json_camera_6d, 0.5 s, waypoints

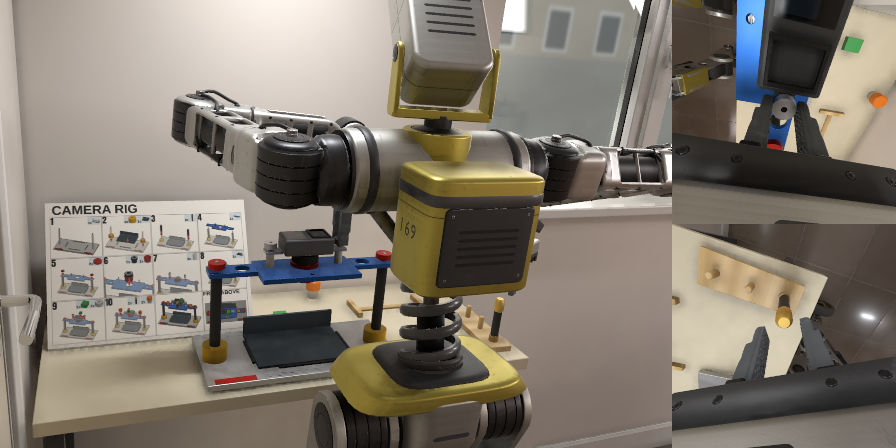R 370 138 1388, -8 95 30, 77 25 -59, 36. L 9 26 1266, -8 95 30, -31 -31 90, 25. Base. Camera 668, 8 -95 -30
{"right": {"position": [0.370, 0.138, 1.388], "rotation": [0.634, -0.183, 0.751, 0.768, 0.254, -0.587], "gripper": 0.036}, "left": {"position": [0.009, 0.026, 1.266], "rotation": [-0.947, 0.019, -0.321, -0.310, -0.312, 0.898], "gripper": 0.025}, "base": [0.000, 0.000, 0.000]}

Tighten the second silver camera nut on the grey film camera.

{"right": {"position": [0.370, 0.138, 1.388], "rotation": [0.634, -0.183, 0.751, 0.769, 0.253, -0.588], "gripper": 0.036}, "left": {"position": [0.008, 0.025, 1.266], "rotation": [-0.991, -0.111, 0.074, 0.103, -0.293, 0.951], "gripper": 0.039}, "base": [0.000, 0.000, 0.000]}
